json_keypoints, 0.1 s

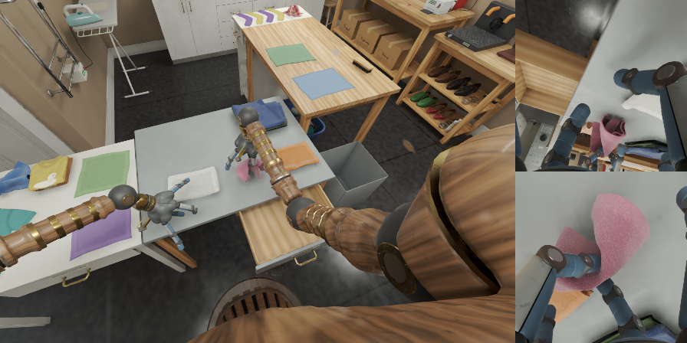R 710 -204 915, 0 1 -100, 100 2 0, 2, tips 0 -13 175, 116 0 177, -11 9 175, -116 0 177. L 549 139 899, 0 -50 -87, 34 81 -47, 50, tips 0 35 179, 143 0 160, 0 -35 179, -146 0 157. Base. Head -20 56. Camera 104 -22 1764, 52 -19 -83, -34 -94 0
{"right": {"points": [709.9, -204.5, 1035.2, 698.6, -203.9, 915.2, 721.1, -203.5, 915.2], "thumb": [0.0, -13.0, 175.1], "index": [115.9, 0.1, 176.9], "middle": [-11.5, 9.1, 174.5], "ring": [-115.8, 0.0, 176.8]}, "left": {"points": [548.8, 198.8, 1003.0, 561.1, 167.4, 882.6, 536.9, 110.3, 915.4], "thumb": [0.0, 34.9, 178.9], "index": [143.0, -0.3, 160.2], "middle": [0.0, -34.8, 178.9], "ring": [-146.1, 0.0, 157.4]}, "base": [0.0, 0.0, 0.000], "head": [-0.348, 0.977]}

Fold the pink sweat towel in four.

{"right": {"points": [709.3, -204.1, 1027.4, 699.4, -203.5, 907.4, 719.4, -203.1, 907.4], "thumb": [0.0, 9.8, 158.3], "middle": [0.1, -26.3, 144.8], "ring": [-115.9, 0.0, 176.7]}, "left": {"points": [548.7, 198.7, 1002.9, 561.0, 167.3, 882.5, 536.9, 110.2, 915.4], "thumb": [0.0, 35.3, 179.3], "index": [147.1, -0.3, 156.3], "middle": [-0.4, -34.8, 179.2], "ring": [-146.2, 0.0, 157.3]}, "base": [0.1, 0.0, 0.000], "head": [-0.346, 0.977]}
